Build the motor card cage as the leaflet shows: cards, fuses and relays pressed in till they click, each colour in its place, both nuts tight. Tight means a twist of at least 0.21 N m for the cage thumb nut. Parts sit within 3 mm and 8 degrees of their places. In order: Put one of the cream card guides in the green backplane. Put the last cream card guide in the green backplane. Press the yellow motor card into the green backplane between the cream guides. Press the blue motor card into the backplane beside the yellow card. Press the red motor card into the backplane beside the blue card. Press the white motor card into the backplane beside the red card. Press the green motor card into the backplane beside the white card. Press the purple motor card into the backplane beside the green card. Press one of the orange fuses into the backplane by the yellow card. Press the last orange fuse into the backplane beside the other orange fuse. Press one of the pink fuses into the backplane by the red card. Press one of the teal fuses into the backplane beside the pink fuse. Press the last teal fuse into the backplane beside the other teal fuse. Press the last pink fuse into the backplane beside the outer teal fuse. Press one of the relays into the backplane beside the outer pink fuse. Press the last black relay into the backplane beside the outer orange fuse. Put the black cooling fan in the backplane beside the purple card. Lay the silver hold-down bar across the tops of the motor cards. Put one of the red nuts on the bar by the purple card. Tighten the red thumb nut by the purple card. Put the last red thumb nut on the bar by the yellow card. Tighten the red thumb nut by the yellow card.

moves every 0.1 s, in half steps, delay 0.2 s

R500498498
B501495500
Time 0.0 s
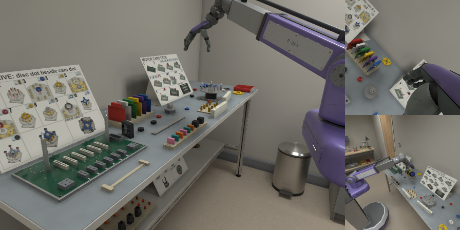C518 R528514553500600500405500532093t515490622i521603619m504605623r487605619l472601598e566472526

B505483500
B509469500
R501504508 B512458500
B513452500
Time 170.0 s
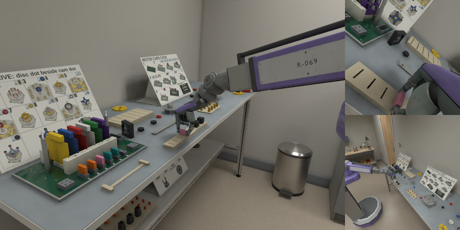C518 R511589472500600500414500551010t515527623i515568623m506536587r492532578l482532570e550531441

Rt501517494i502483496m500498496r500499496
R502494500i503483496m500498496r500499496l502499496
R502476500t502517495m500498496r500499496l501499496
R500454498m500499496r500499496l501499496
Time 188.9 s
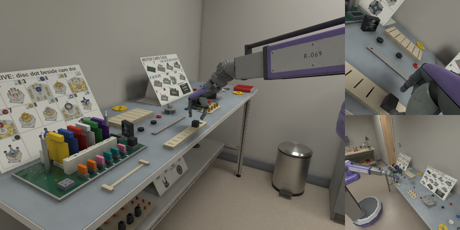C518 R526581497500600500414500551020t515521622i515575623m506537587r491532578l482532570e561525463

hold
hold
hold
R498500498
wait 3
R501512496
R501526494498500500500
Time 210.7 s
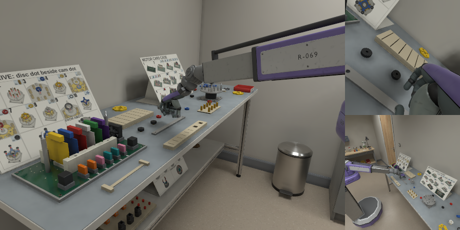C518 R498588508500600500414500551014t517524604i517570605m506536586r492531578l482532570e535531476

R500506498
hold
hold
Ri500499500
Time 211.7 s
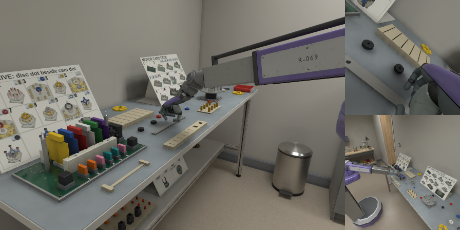C518 R498593508500600500414500551014t517525603i517571605m506536586r491531578l481532570e536536476

R500510498
R500510498
R502510500
R502510500
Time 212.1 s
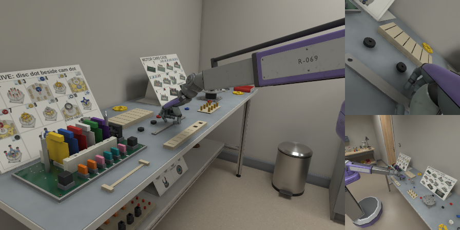C518 R498596508500600500414500552014t517525603i517571605m506536586r491531578l481532570e536538476

R500510498
R500506498
R500498498
Ri500501501
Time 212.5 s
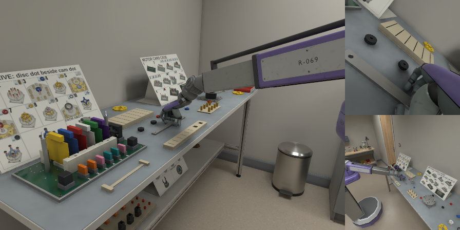C518 R498598508500600500414500552013t517525603i517570605m506536586r491531578l481532570e536540476

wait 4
Rt501501500i500499500
Rt501504501i500495500
hold
Rt500504500i500495500
Rt500503500i501495500
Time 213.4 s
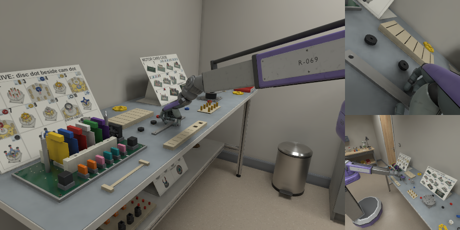C518 R498598508500600500414500552010t518527604i518568605m506536586r491531578l481532570e536540476

Ri501495499
Rt500502500i501495499
Rt500498499i500499499
R502500498t500501498i500497498m500500499r501500498l501500499
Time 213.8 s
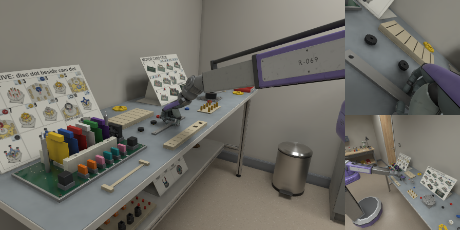C518 R498598508500600500414500552004t518530604i519562605m506536586r491531578l481532570e536540476

R502502498t500504498i500496498m501498496r501499496l502499496
R500504500
R500504500t500504499i501495498m500498496r500499496l502500496
Rm500498496r500499496l502500496
Rm500499496r500499496l501499496
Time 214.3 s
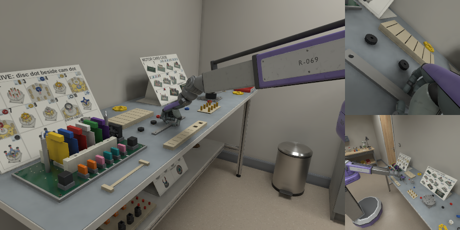C518 R498598508500600500414500552002t518531604i518562604m507534583r492530575l483531566e536540476

Rm500499496r500499496l501499496
Rm500499496r500499496l500499496
Rm500499496r500499496
Rm500499496r500499496l500500498
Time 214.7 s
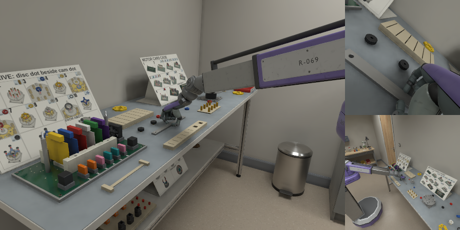C518 R498598508500600500414500552001t518532604i519562604m507533578r492529570l484530561e536540476

Rm500499496r500500496l500501498
hold
R500494500m500500497r500500497
R500482498
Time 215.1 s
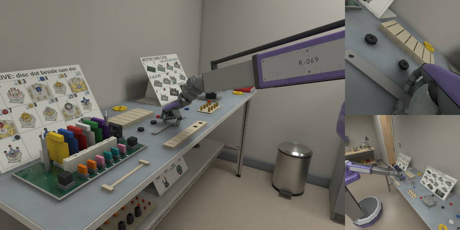C518 R498598508500600500414500552000t518532604i519562604m507531573r492528566l483531558e536540476

R499462496
R497448492m500501499r500501498
R490444481t500503497
R484446468
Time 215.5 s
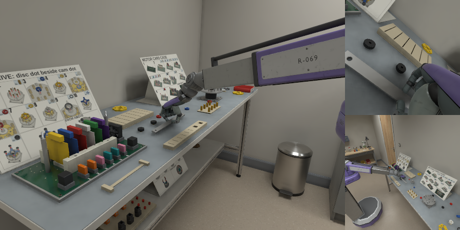C518 R498593507500600500414500552000t518532605i519561604m507532571r492528565l483531557e536537475

R476456451498500498500
R468464435497500496500
R463470427497500494500
R461472426497500496500
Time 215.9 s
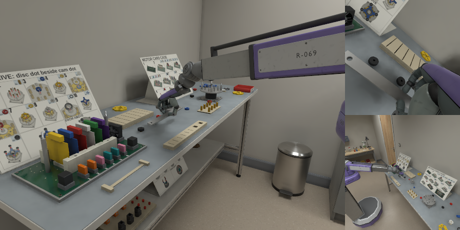C518 R494582499502600499414502552000t518532605i519561604m507532570r492529564l483531557e533527469

R457472426497500496500
R455474424497500496500
R455474426497500496500
R453474429497500496500
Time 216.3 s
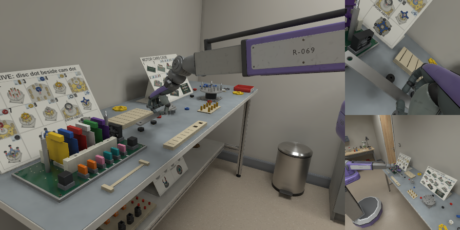C518 R483576480506600497415507552000t518532605i519561604m507532570r492529564l483531557e522520452

R448474431495502495500
R448474433495502495500i500496499
R446472435497500496500
R444472436497500496500
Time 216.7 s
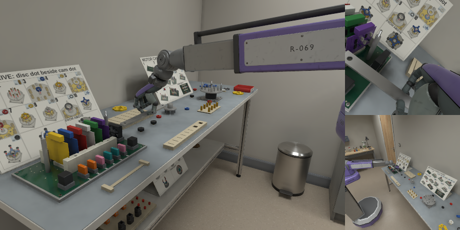C518 R474572467509599494416511553000t518532605i519561604m507532570r492529564l483531557e514515443

R441474440497500496500
R437474441497500496500
R435472443497500496500
R436474445497500496500
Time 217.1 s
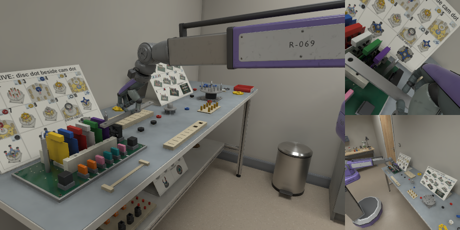C518 R461566453513599492416516552000t518532605i518562605m507532570r492529564l483531557e501510432

R434474447497500496500
R432474447497500496500
R430474449497500496500
R431474453496500498500
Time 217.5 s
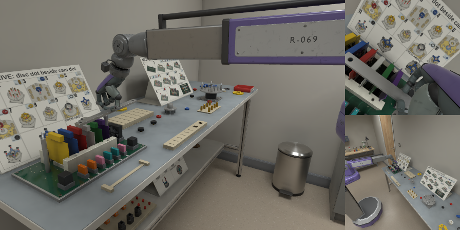C518 R444560440518598490417521552000t518532605i518562605m507532570r492529564l483531557e482504421

R441478458496500498500
R450486465496500498500
R463500473
R476512483498500500500
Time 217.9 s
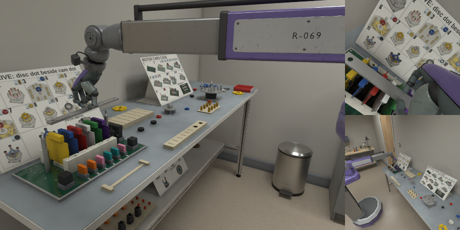C518 R432556431521597487418524552000t518532605i518562605m507532570r492529564l483531557e471500416

R487522490
R495526495
R500516500500500500500
Rt499503496
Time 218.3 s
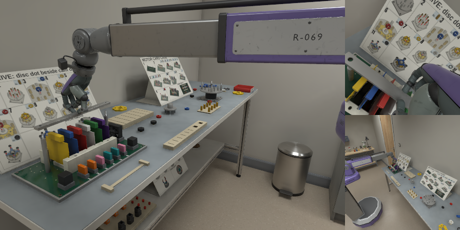C518 R427560428521597486418525552000t518532605i518562605m507532570r492529564l483531557e464502413

hold
hold
hold
hold
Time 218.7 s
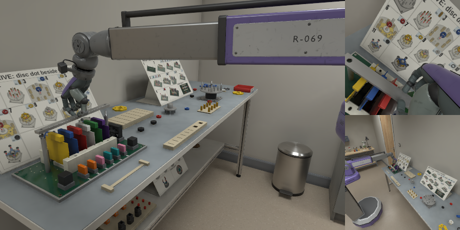C518 R427562428522597486418525552000t518532604i518562605m507532570r492529564l483531557e464504413

hold
R504498502
hold
hold
hold
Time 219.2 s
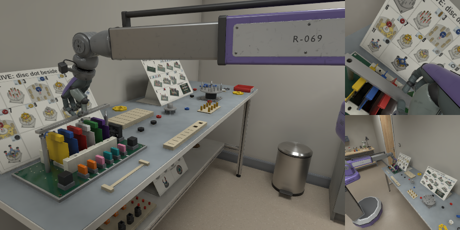C518 R427562428521597486418525552000t518532604i518562605m507532570r492529564l483531557e464504413

R502496498498502504500
R504492501493502509500
R504494501493500511500
R504500501495500507500
R502506500
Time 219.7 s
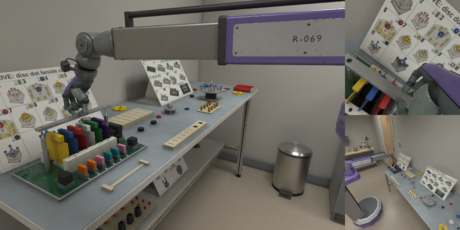C518 R427561428517597483418524552000t518532604i518562605m507532570r492529564l483531557e466504414

R502508500
R502508500
R502508500
R502508500
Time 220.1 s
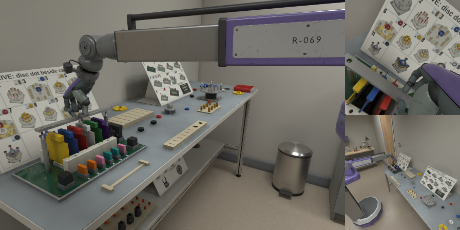C518 R427563428515597482417523551000t518532604i518562605m507532570r492529564l483531557e467507415

R502508500
R502508500
R502508500
R502508500
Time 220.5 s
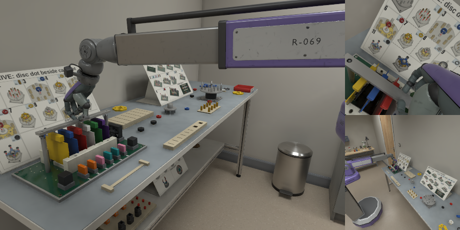C518 R427565428515597482417523551000t518532604i518562605m507532570r492529564l483531557e467508415

R502508500
R502506500
R502502500
hold
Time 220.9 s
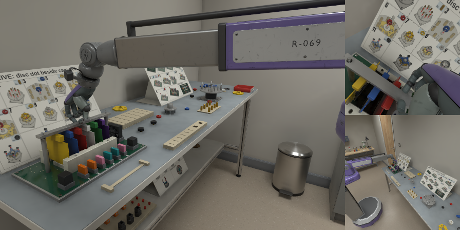C518 R427568428515597482417523551000t518532604i518562605m507532570r492529564l483531557e467510415

hold
R504498501t500502498i501496498
R504500501t500501499i500498499
Rt500499500i500501500r500500499
R502494500r500500501
